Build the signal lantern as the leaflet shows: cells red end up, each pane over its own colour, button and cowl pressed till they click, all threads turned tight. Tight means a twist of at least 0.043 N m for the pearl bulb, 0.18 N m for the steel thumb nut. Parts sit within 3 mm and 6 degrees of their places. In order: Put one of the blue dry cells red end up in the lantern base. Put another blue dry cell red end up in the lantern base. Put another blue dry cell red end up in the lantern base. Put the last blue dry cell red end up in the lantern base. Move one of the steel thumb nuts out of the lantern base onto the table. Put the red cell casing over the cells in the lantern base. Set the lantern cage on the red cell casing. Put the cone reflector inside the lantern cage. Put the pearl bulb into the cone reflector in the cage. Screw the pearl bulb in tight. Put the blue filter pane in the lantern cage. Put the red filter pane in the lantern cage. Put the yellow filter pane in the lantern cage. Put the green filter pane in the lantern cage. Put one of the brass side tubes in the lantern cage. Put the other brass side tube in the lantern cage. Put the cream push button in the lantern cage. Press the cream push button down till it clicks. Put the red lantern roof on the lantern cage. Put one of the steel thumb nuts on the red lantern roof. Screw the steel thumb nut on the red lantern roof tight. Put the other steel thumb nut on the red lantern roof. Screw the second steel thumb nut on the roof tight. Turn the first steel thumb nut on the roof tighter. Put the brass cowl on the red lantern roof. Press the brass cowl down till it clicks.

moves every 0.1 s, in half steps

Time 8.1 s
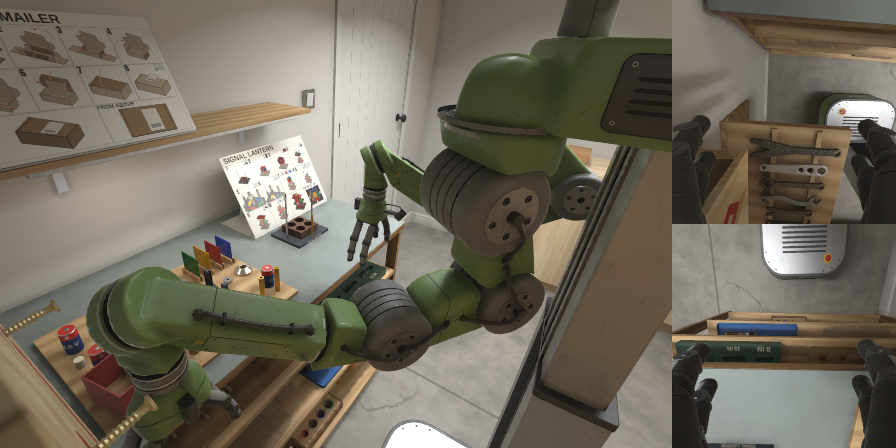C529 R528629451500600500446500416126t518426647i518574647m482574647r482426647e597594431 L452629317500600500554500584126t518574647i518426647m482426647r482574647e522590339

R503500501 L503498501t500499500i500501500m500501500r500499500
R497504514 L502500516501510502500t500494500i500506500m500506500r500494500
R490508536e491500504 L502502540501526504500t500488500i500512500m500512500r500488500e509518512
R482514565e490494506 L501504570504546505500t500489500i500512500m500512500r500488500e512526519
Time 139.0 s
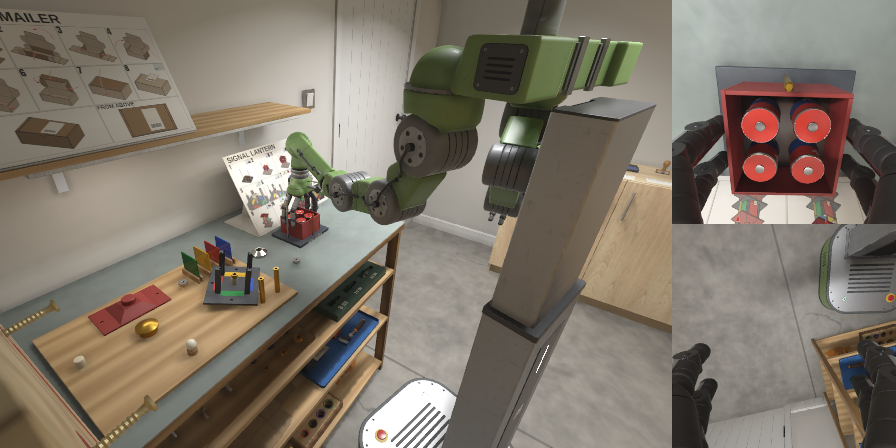C529 R660638528500600500424500435126t518426647i518574647m482574647r482426647e620594465 L474642522499600499444499417103t519561647i518442647m482442647r482560647e515590458

Lt500502500r500503500
Lr500502500
Lm500499500
L502484499
L502460499
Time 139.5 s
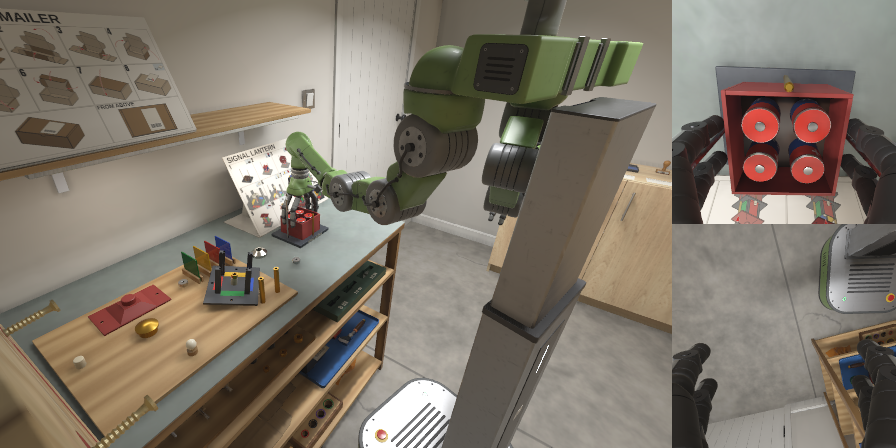C529 R660638528500600500424500435126t518426647i518574647m482574647r482426647e620594465 L474641522499600499444499417108t519563647i518439647m482437647r482563647e515590458

L500432497
L502412496
L500402497
L502406499
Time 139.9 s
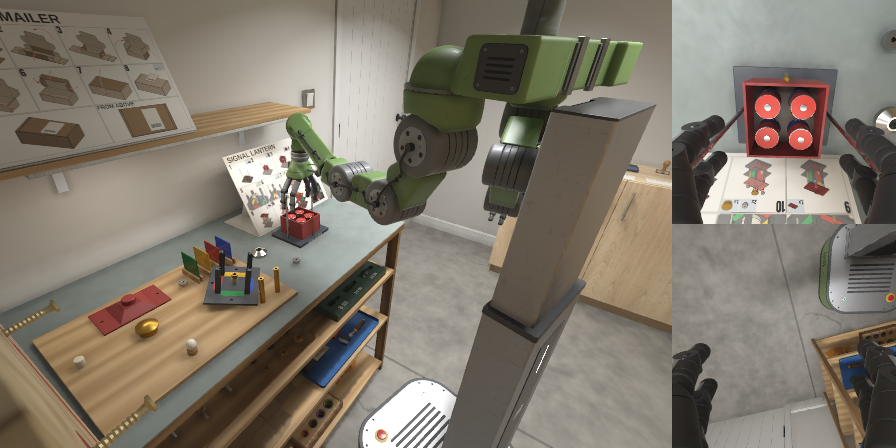C529 R660638528500600500424500435126t518426647i518574647m482574647r482426647e620594465 L474625522499600500444499417108t519563647i518438647m482437647r482563647e514582459

L497422492500502500500
L494446482500506500500
L483470462500510503500
L474490437499516506500
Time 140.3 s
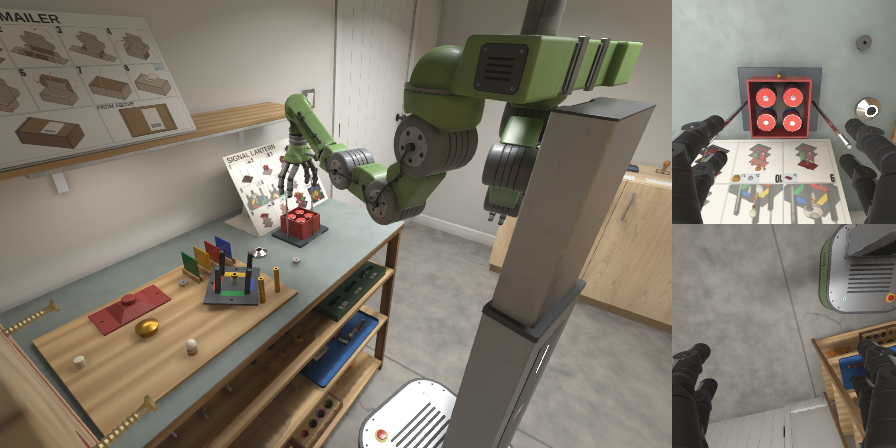C529 R660638529500600500424500435126t518426647i518574647m482574647r482426647e620594465 L472613519498600500440499420108t519563647i518438647m482437647r482563647e513575458

Re500502500 L467504414502522509500e510508437
L463510400502526509500
L463512392503528510500
L463516390502528509500
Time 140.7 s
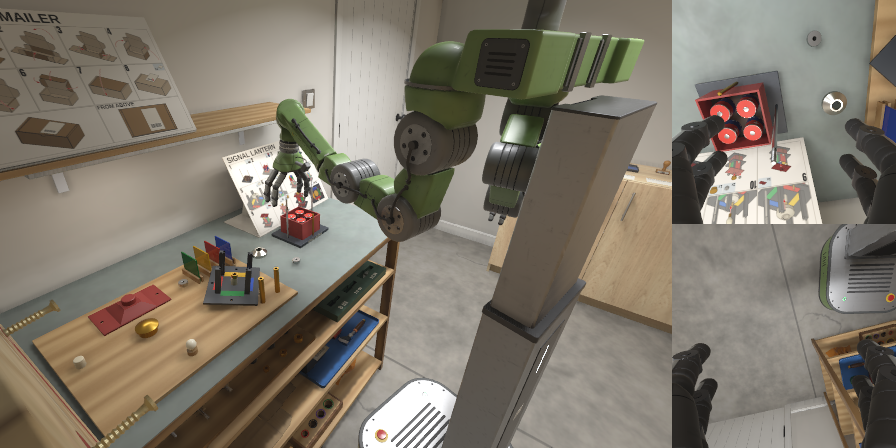C529 R660638528500600500424500435126t518426647i518574647m482574647r482426647e620595465 L464615500492600503428496431108t519563647i518438647m482437647r482563647e516579443

L464516391502528509500
L463516392503528510500
L461516391503528510500
L461514391503528510500
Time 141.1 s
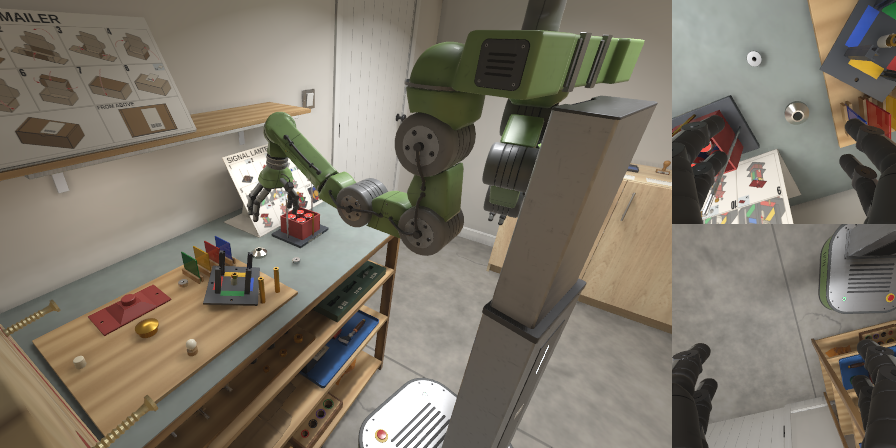C529 R659638528500600500424500435126t518426647i518574647m482574647r482426647e620595465 L456618478486599508416493447108t519563647i518438647m482437647r482563647e520585428

L461514391505528509500
L461514391505528509500e511528449
L461514391505528509500e509524453
L463514392506528508500
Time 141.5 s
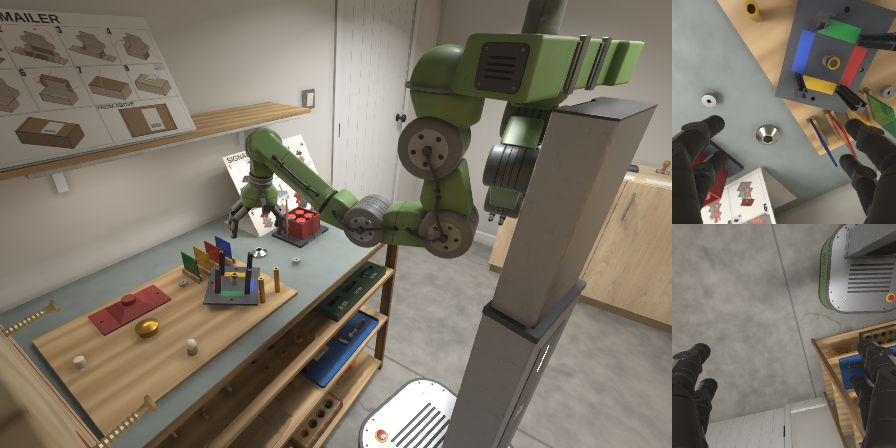C529 R659638528500600500424500435126t518426647i518574647m482574647r482426647e620595465 L448621456482597515407489465108t519563647i518438647m482437647r482563647e523591417

L463512397506528508500
L468512406505524506500
L475514426504520505500
L483516452502512503500
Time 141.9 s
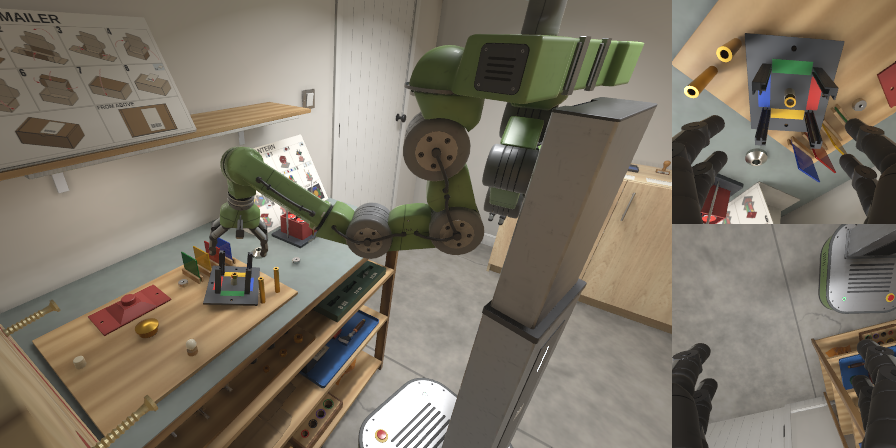C529 R659638528500600500424500435126t518426647i518574647m482574647r482426647e620595465 L441624438482596523403486481108t519563647i518438647m482437647r482563647e523592410

L493514478501506502500
L498508491
hold
Re500498500 Le498512501
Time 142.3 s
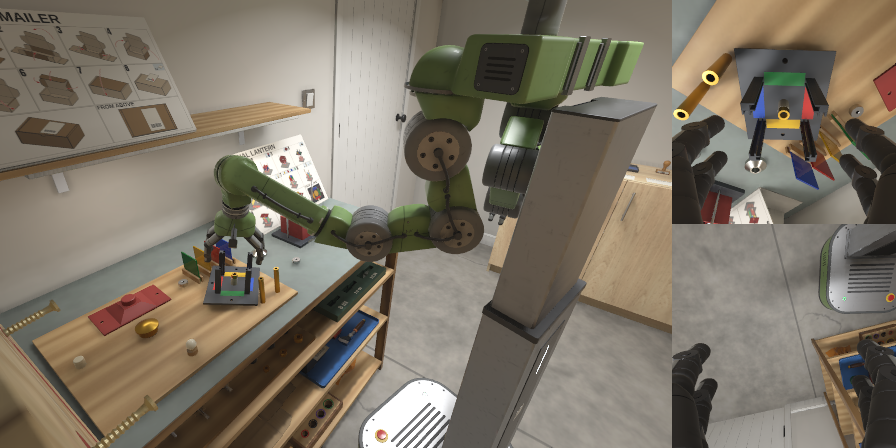C529 R659638528500600500424500435126t518426647i518574647m482574647r482426647e620595465 L439626435482595524402485484108t519563647i518438647m482437647r482563647e522593409

L503498500
hold
hold
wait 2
L503498500
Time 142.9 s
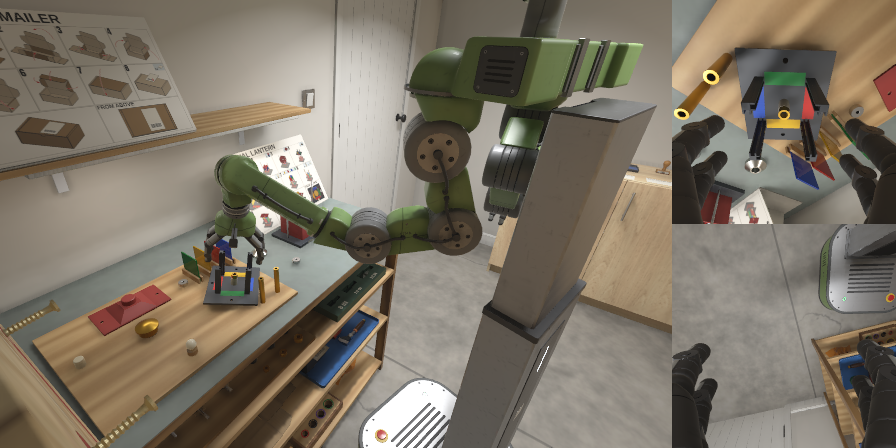C529 R659638528500600500424500435126t518426647i518574647m482574647r482426647e620595465 L440626435482595524402485484108t519563647i518438647m482437647r482563647e522594409

hold
hold
hold
L499520498497500500500t500499500m500501500r500499500
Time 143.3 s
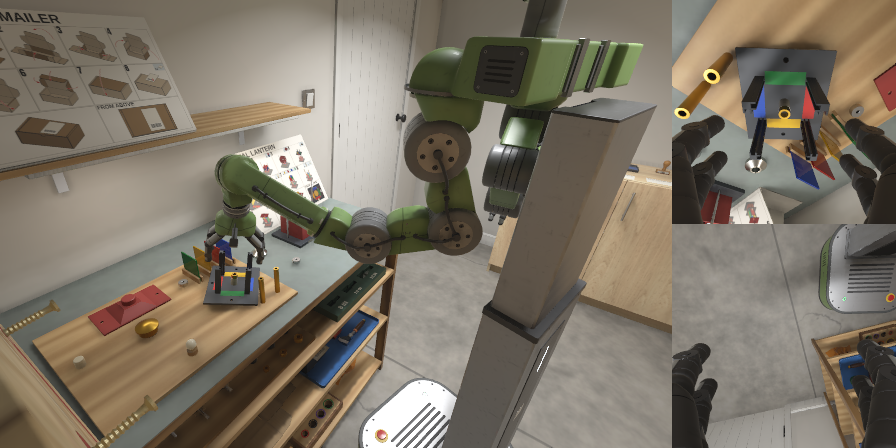C529 R659638528500600500424500435126t518426647i518574647m482574647r482426647e620595465 L440626435482595524402485484108t519563647i518438647m482437647r482563647e522594409

L493542498t500494500i500507501m500507501r500492501
L492556496499500498500t500498500i500501500m500501500r500498500
L492556496t500496500i500505501m500505501r500494501
L493556498t500492501i500512501m500512501r500488501
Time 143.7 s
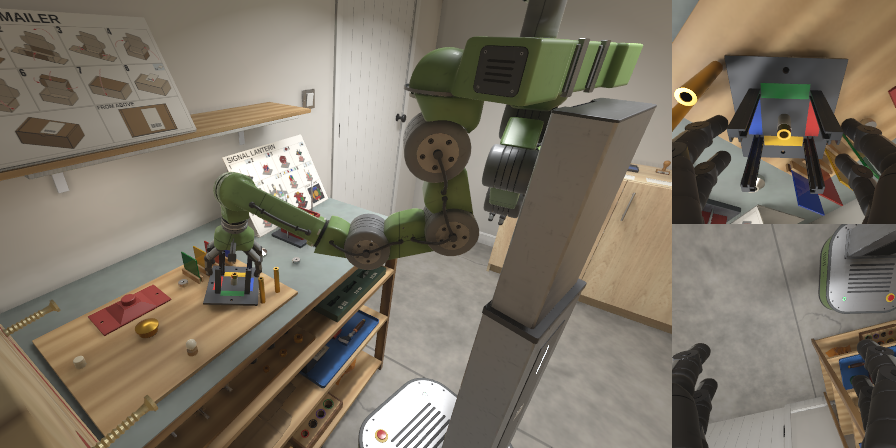C529 R659638528500600500424500435126t518426647i518574647m482574647r482426647e620595465 L438638435483596523402486484100t519558647i518442648m482442648r482557647e522598409

L493554498t500501499i500498499m500499499r500502499
L495548496t500504499r500505499
L498540497i500491498
L499522498i500496499
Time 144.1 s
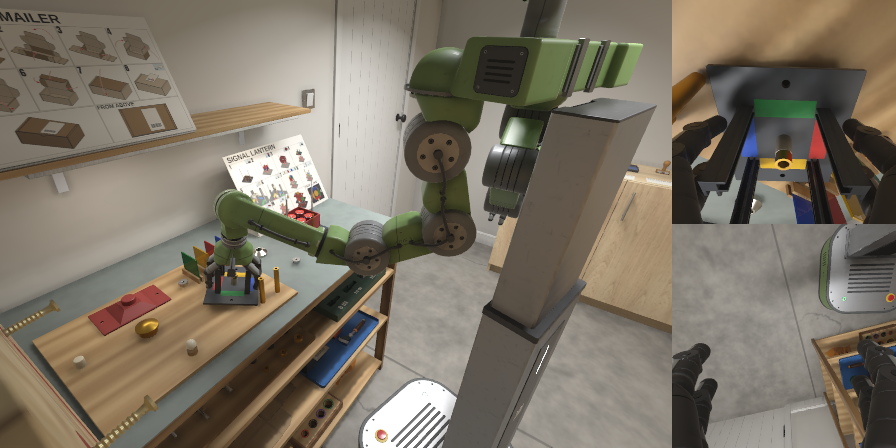C529 R659638528500600500424500435126t518426647i518574647m482574647r482426647e620595465 L437647434483596523402486484104t519560647i518440647m482441647r482559647e522602409

hold
Lm500499500
hold
Lt500494500i500503500m500503500r500498500
R502500499 Li500505500m500505500r500495500
Li500505500m500505500
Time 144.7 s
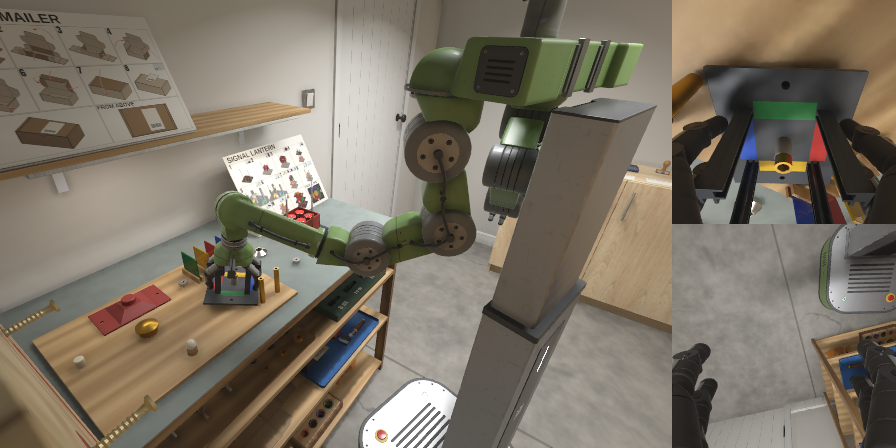C529 R659638528500600500424500435126t518426647i518574647m482574647r482426647e620595465 L436647434483596523402486484096t519555647i518444646m482444646r482556647e522603409

Li500505500m500505500r500495500
Lt500499500i500505500m500505500r500495500
Lt500499500i500505500m500505500r500495500
Lt500498500i500505500m500505500r500495500
Lt500497500i500505500m500505500r500495500
Lt500496500i500501500m500505500r500495500
Lt500496500m500505500r500495500
Lt500501500m500505500r500495500
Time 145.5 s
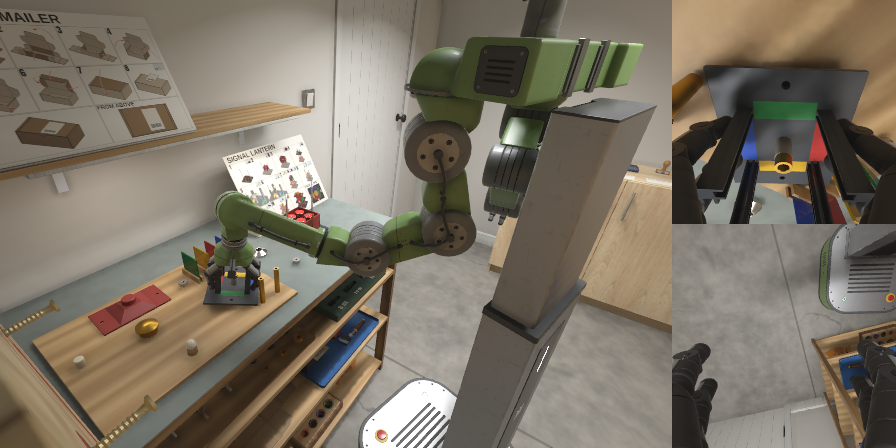C529 R659638528500600500424500435126t518426647i518574647m482574647r482426647e620595465 L436647434483596523402486484088t519552646i518448646m482453646r482547647e522603409

Lm500505500r500495500
Lm500505500r500495500
Lm500505500r500495500
Li500501500m500505500r500495500
Lm500505500r500495500
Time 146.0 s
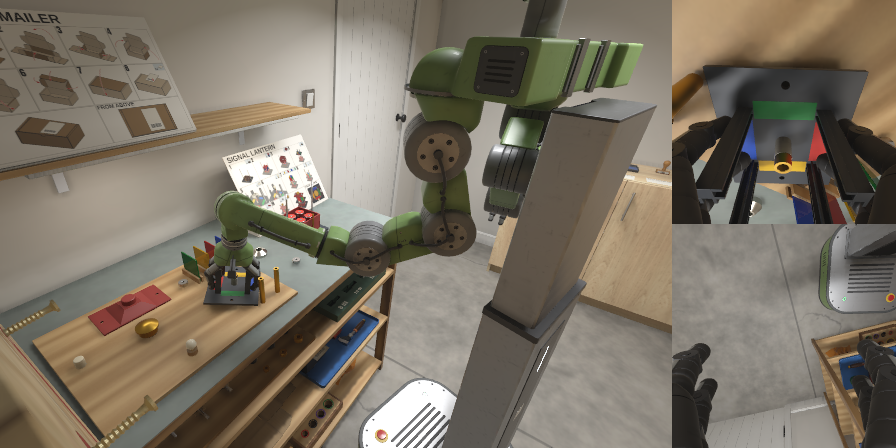C529 R659638528500600500424500435126t518426647i518574647m482574647r482426647e620595465 L436647434483596523402486484090t519553646i518448646m482461646r482539647e522603409

Lm500505500r500495500
Lm500505500r500495500
Lm500505500r500495500
Lm500505500r500495500
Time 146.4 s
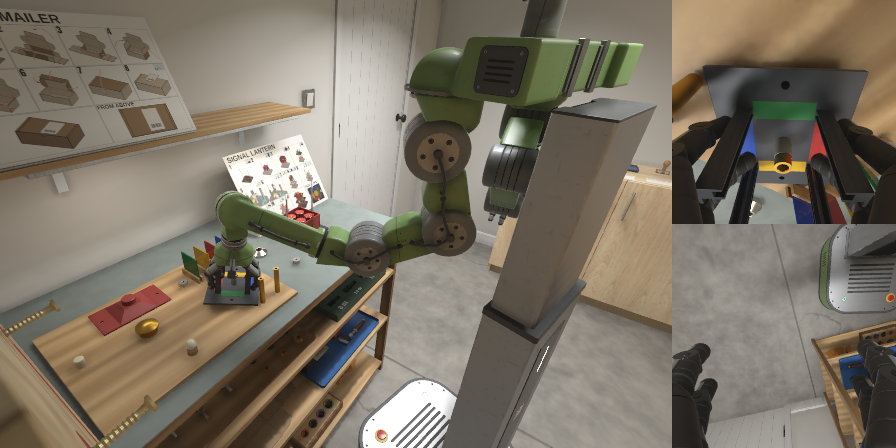C529 R659638528500600500424500435126t518426647i518574647m482574647r482426647e620595465 L436647434483596523402486484090t519553646i518448646m482466646r482534647e522603409

Lm500505500r500495500
Lm500505500r500495500
Lm500505500r500495500
Lm500505500r500495500
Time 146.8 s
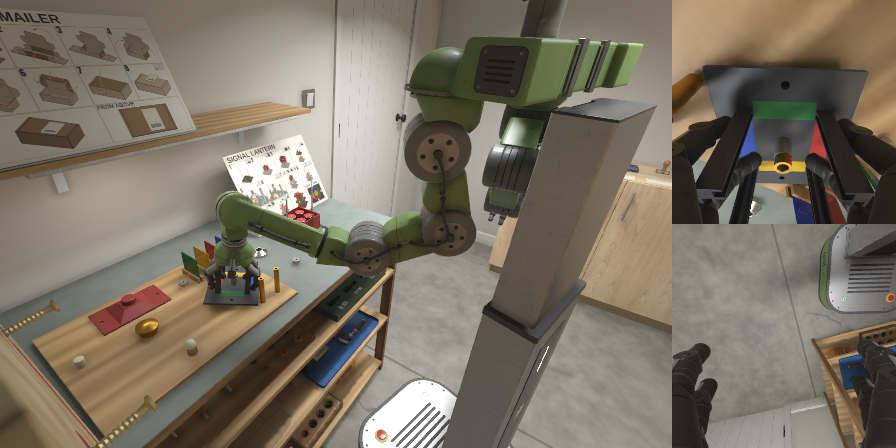C529 R659638528500600500424500435126t518426647i518574647m482574647r482426647e620595465 L436647434483596523402486484090t519553646i518448646m482472646r482528647e522603409

Lm500505500r500495500
Lm500505500r500495500
Lm500505500r500495500
Lm500505500r500495500
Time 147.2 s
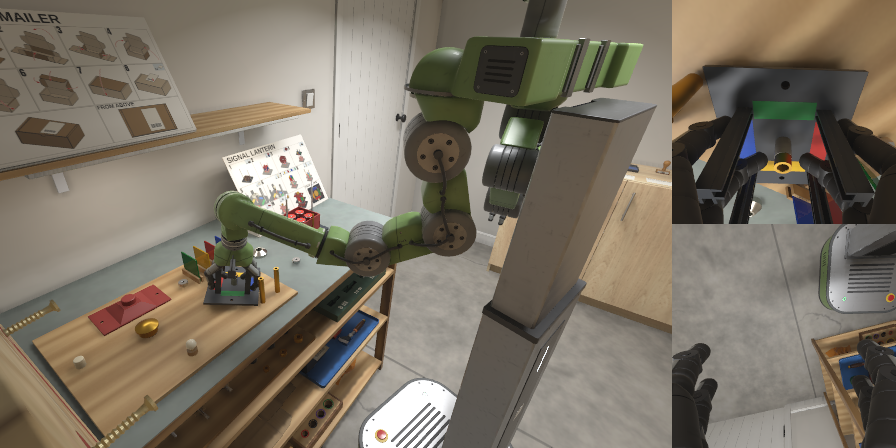C529 R659638528500600500424500435126t518426647i518574647m482574647r482426647e620595465 L436647434483596523402486484090t519553646i518448646m482478646r482522647e522603409

Lm500505500r500495500
Lm500505500r500495500
Lm500505500r500495500
Lm500505500r500495500
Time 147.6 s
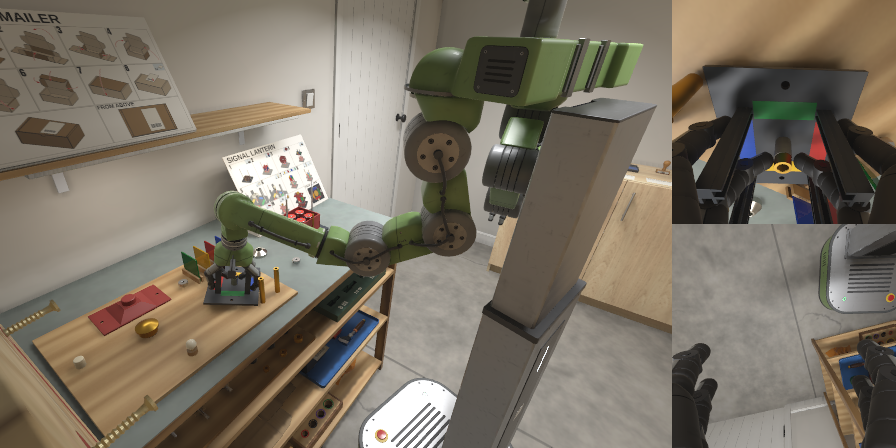C529 R659638528500600500424500435126t518426647i518574647m482574647r482426647e620595465 L436647434483596523402486484090t519553646i518448646m482483646r482517647e522603409

Lm500505500r500495500
Lm500501500r500495500
Lt500491500i500507501m500506498r500494498
L502500499t500480499i500523499m500519491r500481491
Lt500471497i500537495m500531483r500470483
Lt500470496i500542493m500535480r500466480
Lr500468481
Lm500533481
hold
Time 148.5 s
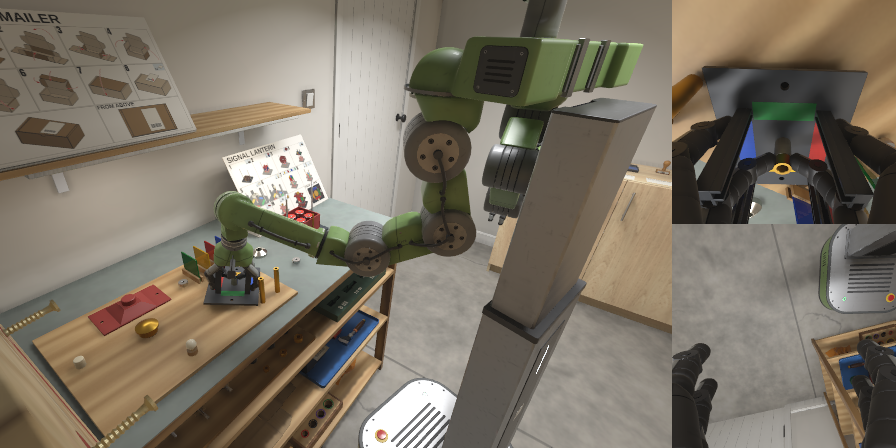C529 R659638528500600500424500435126t518426647i518574647m482574647r482426647e620595465 L436647434483596523402486484083t518549646i518450646m482486646r482512646e522603409

hold
L502474499
L503448500
L500418500
L503404500
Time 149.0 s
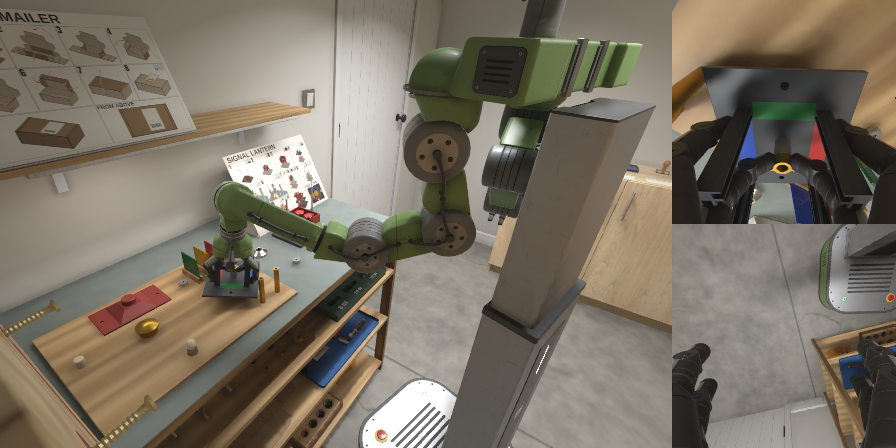C529 R659638528500600500424500435126t518426647i518574647m482574647r482426647e620595465 L436639434483596523402486484083t518549646i518450646m482486646r482512646e521600409

L504408502500496500500
L509422511500490500500
L516444533502476499500
L527456558503460498500
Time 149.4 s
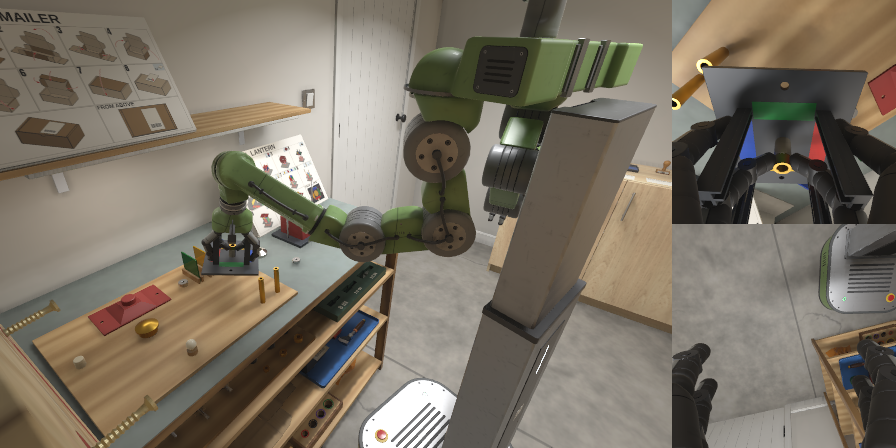C529 R659638528500600500424500435126t518426647i518574647m482574647r482426647e620595465 L438624437481596521404486476083t518549646i518450646m482486646r482512646e519594410

L536464576503444498500
L542462587503436498500
L542460591504434499500i500541492r500469482
L541458592507432500500
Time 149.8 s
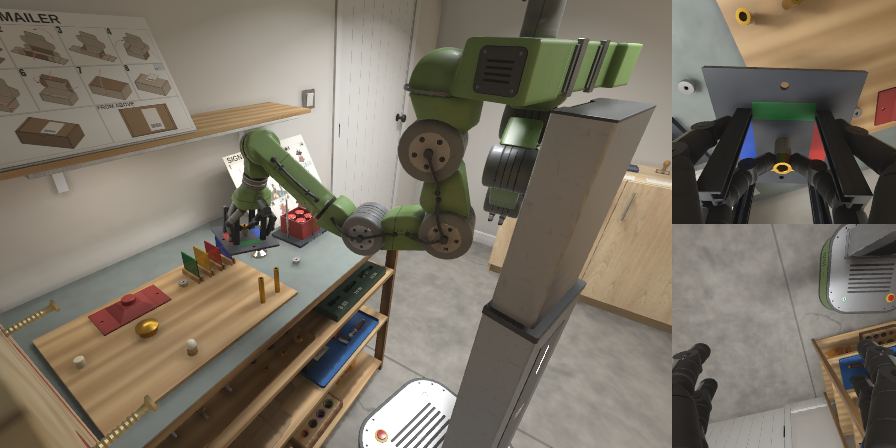C529 R659638528500600500424500435126t518426647i518574647m482574647r482426647e620595465 L445617454475596513423488438083t518549646i518450646m482486646r482512646e522594417

L540460591507432500500
L541460589506432498500
L541462589504432499500e496464556
Re500498500 L541462589506432501500e498454557
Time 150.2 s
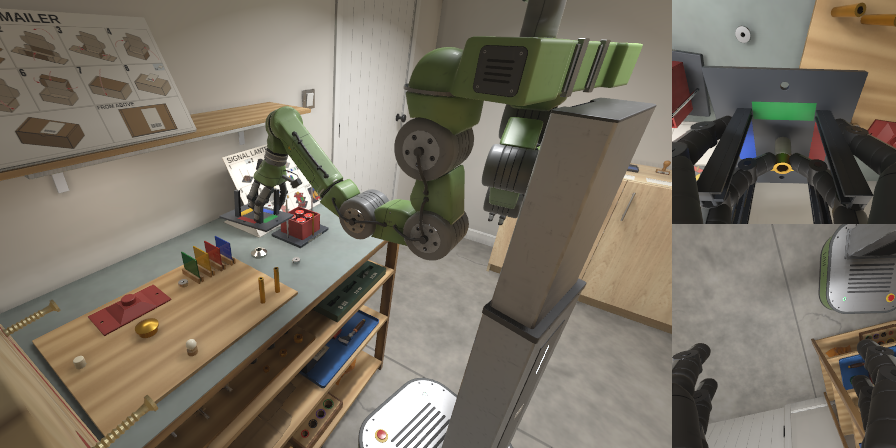C529 R659638528500600500424500435126t518426647i518574647m482574647r482426647e620595465 L453610473471596503461491408083t518549646i518450646m482486646r482512646e521589428

L543464588506432501500
L544466587507432500500
L546474589506432498500
L545480591508432497500
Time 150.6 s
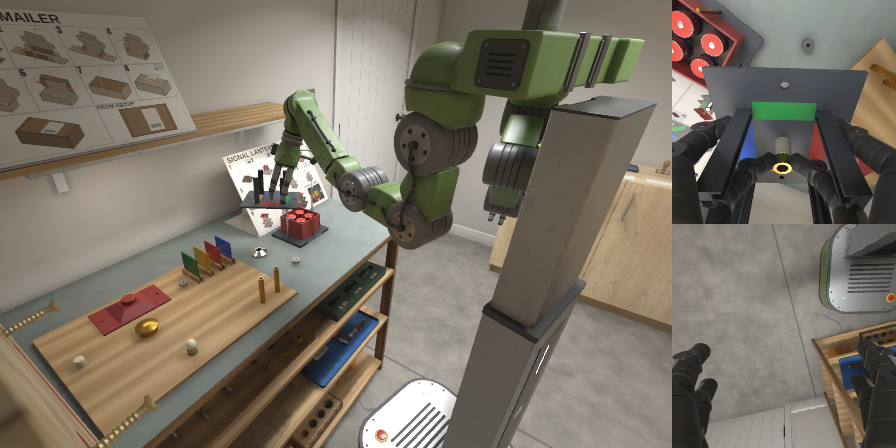C529 R659638528500600500424500435126t518426647i518574647m482574647r482426647e620595465 L462604491473596492509494401083t518549646i518450646m482486646r482512646e520579442

L542488594508434497500
L539492596506434498500m500533482r500470483
L537494598507434500500
L536494596507434502500
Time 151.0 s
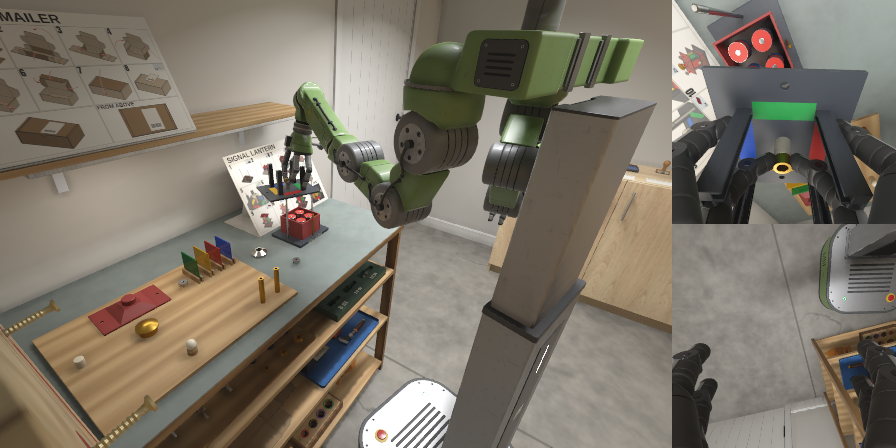C529 R659638528500600500424500435126t518426647i518574647m482574647r482426647e620595465 L470603511481597483554496416083t518549646i518450646m482486646r482512646e518568458

L534494583505440504500
L529494566504450505500
L518504539502466506500
L508514517502484503500
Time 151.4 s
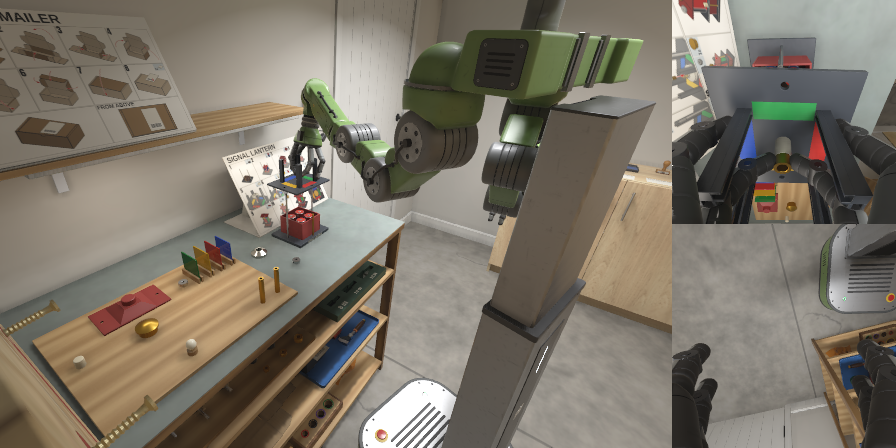C529 R660638529500600500424500435126t518426647i518574647m482574647r482426647e620595465 L476603526485596478581500441083t518549646i518450646m482486646r482512646e517561471

L501514502501494502500
hold
hold
hold
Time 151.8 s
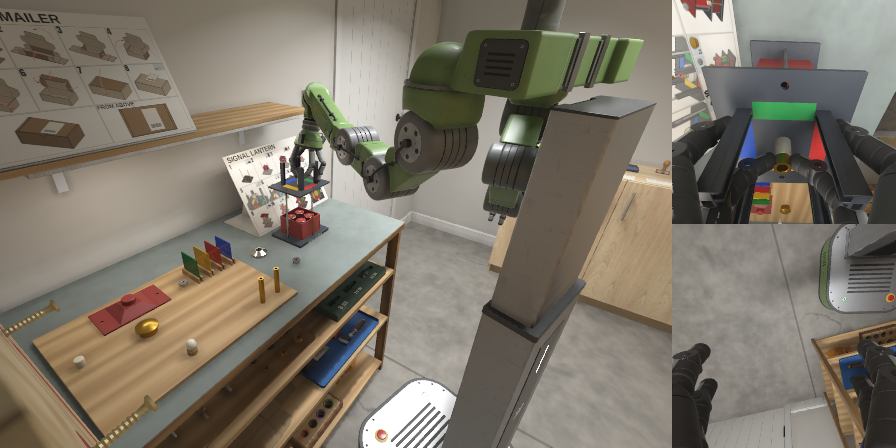C529 R659638528500600500424500435126t518426647i518574647m482574647r482426647e620595465 L476605526485596478583500444083t518549646i518450646m482486646r482512646e517563472

L502496496500502500500
hold
L500498497
L500504497498500501500
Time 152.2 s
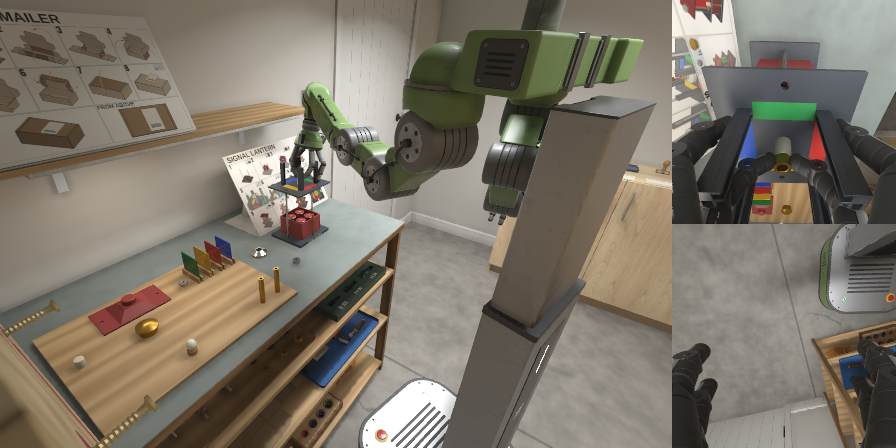C529 R660638528500600500424500435126t518426647i518574647m482574647r482426647e620595465 L477605527485597479582500443083t518549646i518450646m482486646r482512646e517564472

L500506497497500500500
L500506497e498498504
L500506497m500532482r500470484e498498501
L502508496e500502500
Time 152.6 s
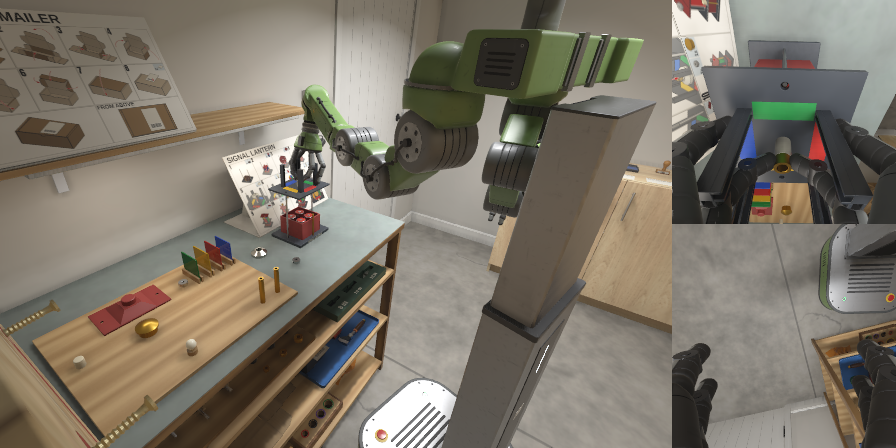C529 R659638528500600500424500435126t518426647i518574647m482574647r482426647e620594465 L476607527485596477582499443083t518549646i518450646m482486646r482512646e517564472

L502506496e500502500
L500506497e500500500
L500504497e498500501
Le498500501
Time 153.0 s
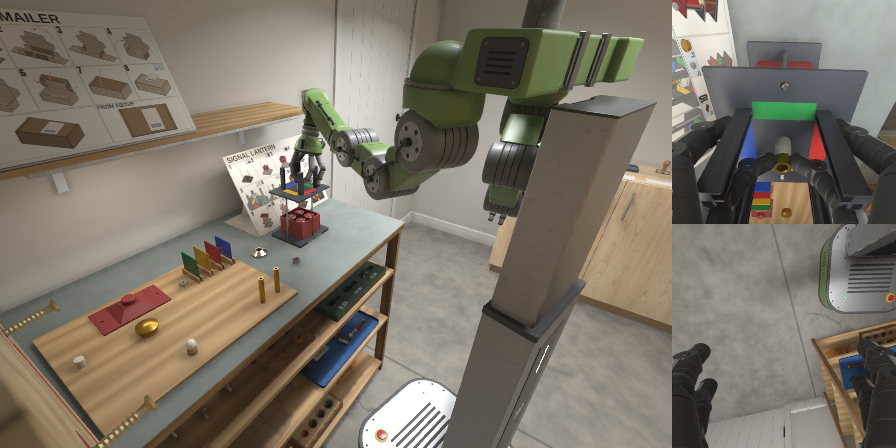C529 R660638528500600500424500435126t518426647i518574647m482574647r482426647e620594465 L476610527485596477582499443083t518549646i518450646m482486646r482512646e517565472

hold
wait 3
L501494494
hold
L501496494
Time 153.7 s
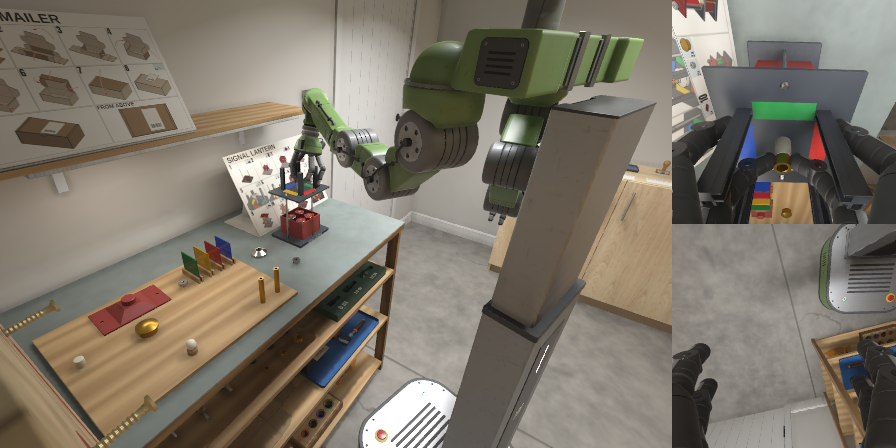C529 R660638528500600500424500435126t518426647i518574647m482574647r482426647e620594465 L476609526485596478582499443083t518549646i518450646m482486646r482512646e517565471

hold
hold
L502512496
L502532496
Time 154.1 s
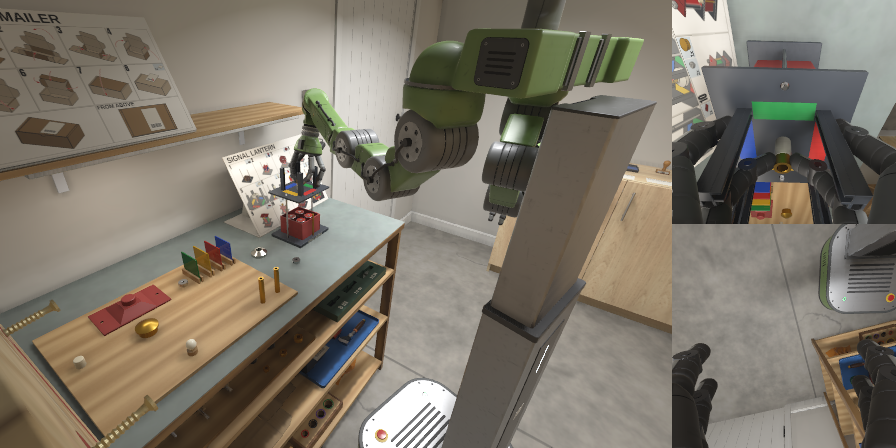C529 R660638528500600500424500435126t518426647i518574647m482574647r482426647e620594465 L476611526485596478582499443083t518549646i518450646m482486646r482512646e517566471

L502544496r499471484
L502550496
L500550497i499540493
L500546497
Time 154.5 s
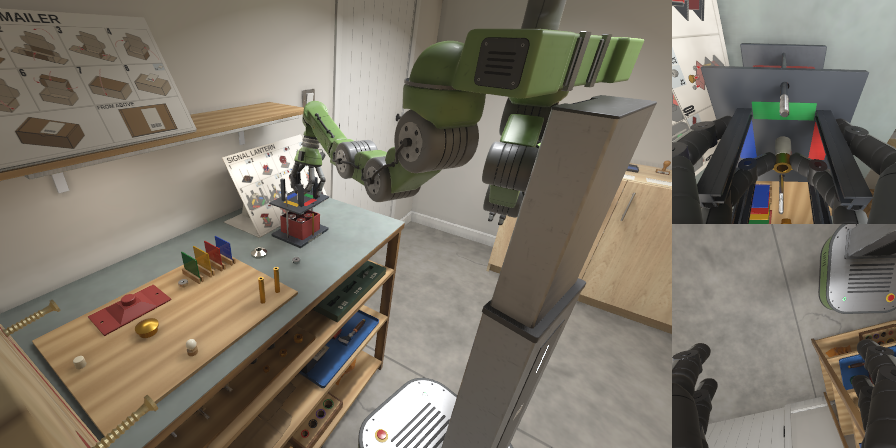C529 R659638529500600500424500435126t518426647i518574647m482574647r482426647e620595465 L476621526485596477582499443083t518549646i518450646m482486646r482512646e517573471

L502542496
L502540496
L502538496
L500532497
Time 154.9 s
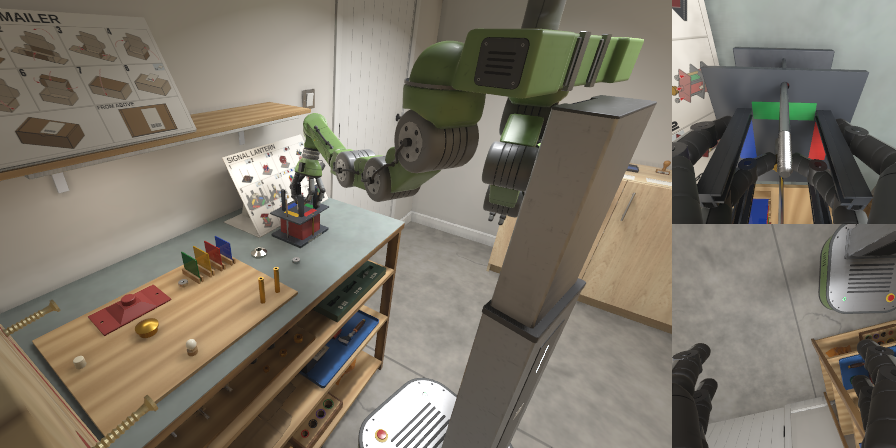C529 R660638528500600500424500435126t518426647i518574647m482574647r482426647e620594465 L476630526485596477582499443083t518549646i518450646m482486646r482512646e518579470

L500518497
hold
L502496496
hold
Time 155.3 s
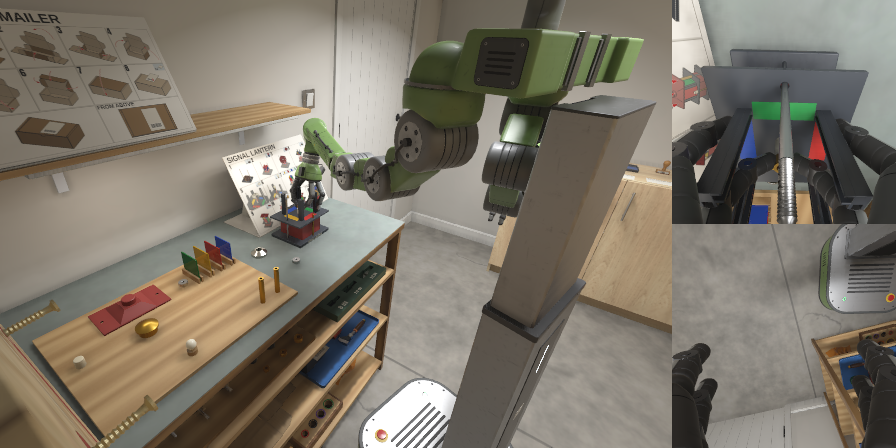C529 R660638528500600500424500435126t518426647i518574647m482574647r482426647e620594465 L476633526485596477582499443083t518549646i518450646m482486646r482512646e518581470

L502498496t500478498i499531496m500525488r499478490
Lt500493500i500511500m500509497r500492497
Lt500501500i500499500m500499500r500501500
Lt500501500i500499500m500499500r500501500
Lt500502500i500499500m500499499r500501499
Lt500502500i500498500m500499499r500502499
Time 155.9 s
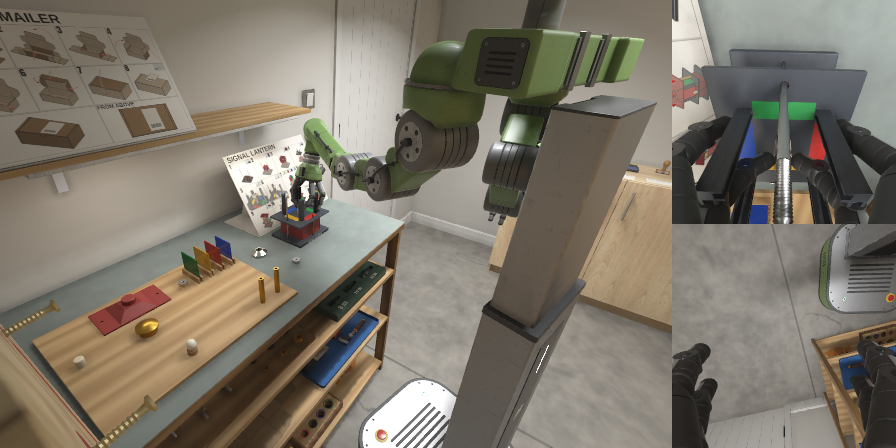C529 R660638528500600500424500435126t518426647i518574647m482574647r482426647e620594465 L476633526485596477582499443088t518551646i518447646m482484647r482515647e518581470

Lt500505500i500495500m500493499r500507499
Lt500509500i500490500m500481500r500519500
Lt500512500i500486500m500471500r500528500
Lt500513500i500486500m500467500r500532500
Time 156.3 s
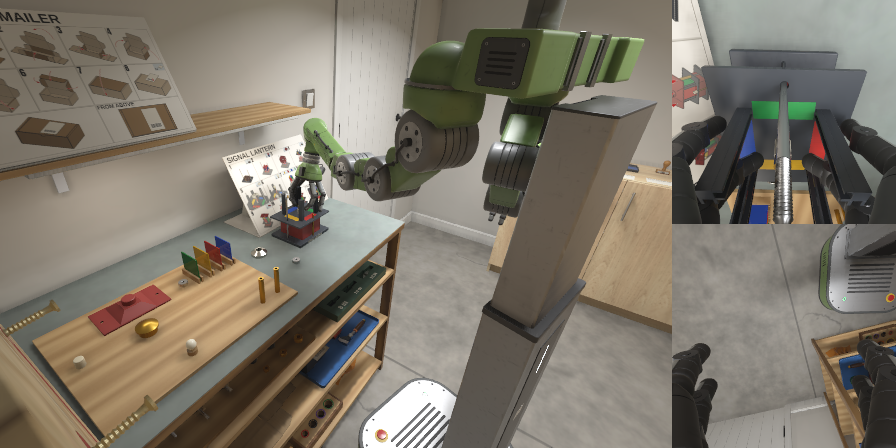C529 R660638528500600500424500435126t518426647i518574647m482574647r482426647e620594465 L477633526485596477582499443106t518560646i518438646m482468646r482530646e518581470

Lt500506500i500492500m500473500r500528500
Lt500501500i500499500
Lt500497500i500503500
Lt500496500i500504500
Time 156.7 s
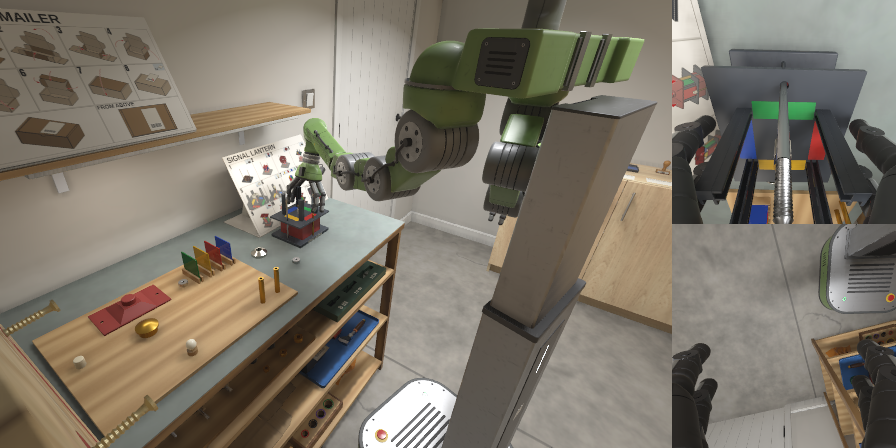C529 R660638528500600500424500435126t518426647i518574647m482574647r482426647e620594465 L476633526485596477582499443118t518566646i518432646m482442647r482557647e518581470

L500496497t500496500i500504500
L500482497t500496500i500504500
L500464497t500496500i500504500
L500454497i500505500
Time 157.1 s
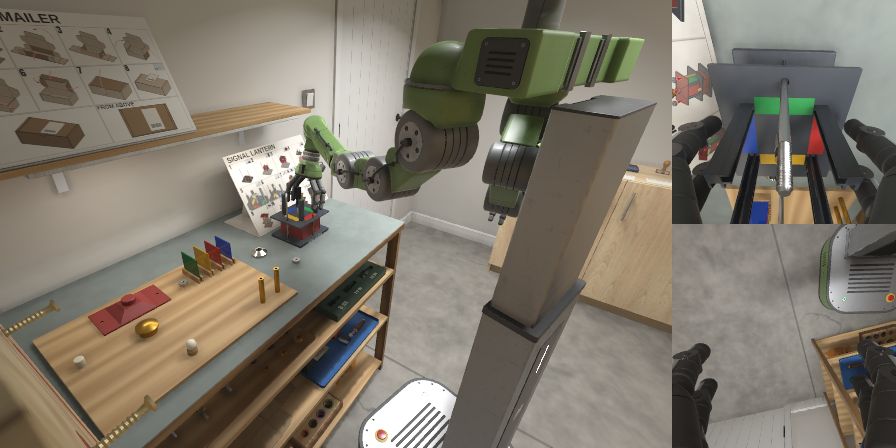C529 R660638528500600500424500435126t518426647i518574647m482574647r482426647e620594465 L476630526485596477582499443108t518561646i518437646m482442646r482558646e518579471

L500450497i500505500
L500450497
L499450496
L499458496
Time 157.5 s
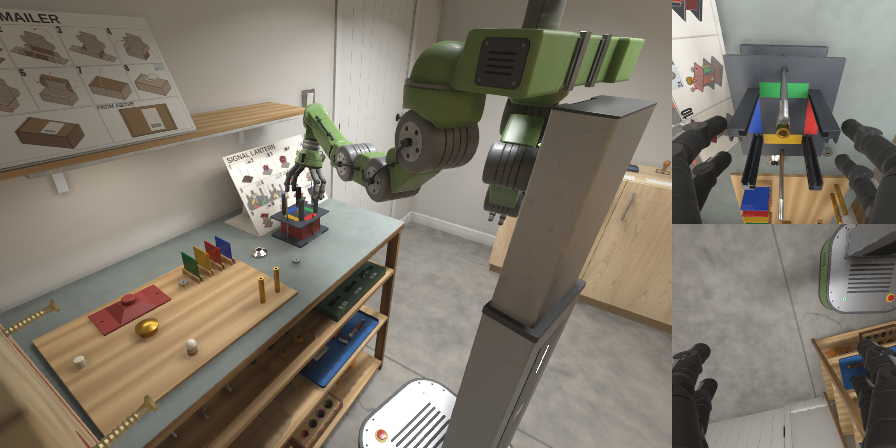C529 R660638528500600500424500435126t518426647i518574647m482574647r482426647e620594465 L476620526485596477582499443102t518559646i518441646m482442646r482558646e517574471

L500466497
L502480496
hold
hold
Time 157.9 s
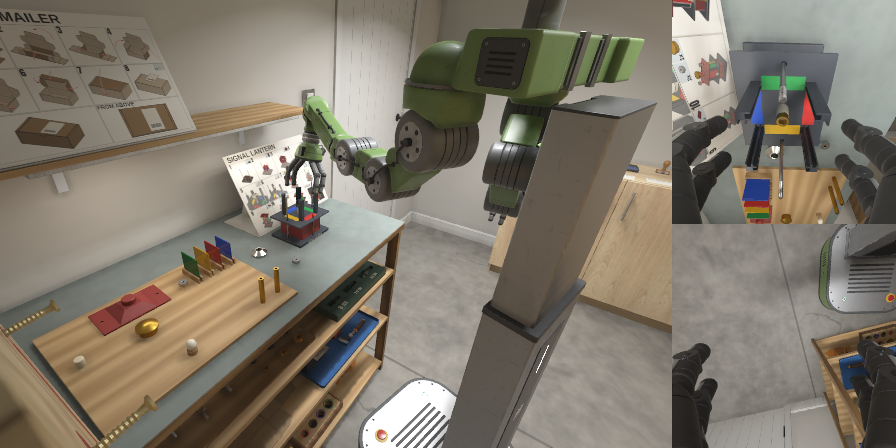C529 R660638528500600500424500435126t518426647i518574647m482574647r482426647e620594465 L477615526485596477582499443102t518559646i518441646m482442646r482558646e517570471

hold
hold
hold
L499500498
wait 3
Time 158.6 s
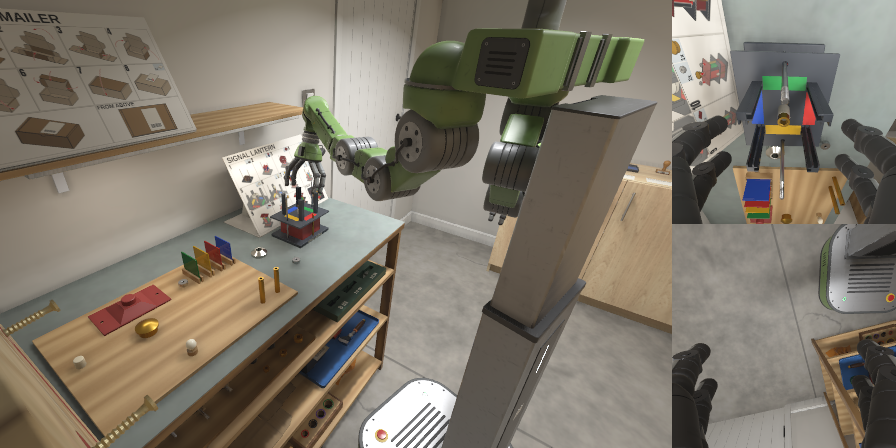C529 R660638528500600500424500435126t518426647i518574647m482574647r482426647e620594465 L476615526485596477582499443102t518559646i518441646m482442646r482558646e517570472

L487494477503502498500t500498500i500503500m500503500r500497500
L473490455508502497500t500492500i500509500m500509500r500491500
L456490433511502494500t500489500i500513500m500513500r500488500
L446492420511502491500t500490500i500513500m500513500r500487500
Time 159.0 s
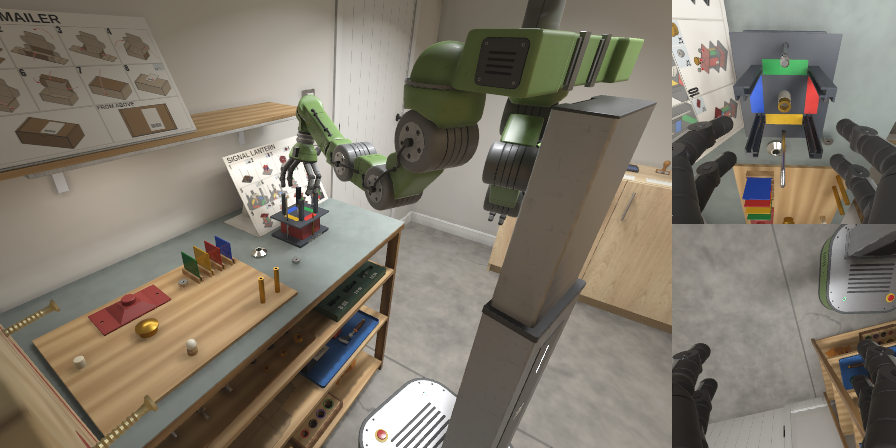C529 R660638529500600500424500435126t518426647i518574647m482574647r482426647e620594465 L471614520487597482581500442088t518552646i518449646m482449646r482551646e515573465

L443504420511502491500t500493500i500513500m500513500r500488500
L445518429510502493500t500495500i500512500m500512500r500488500
L448542436508500494500t500495500i500511500m500511500r500489500
L449558441508500494500t500493500i500505500m500505500r500495500
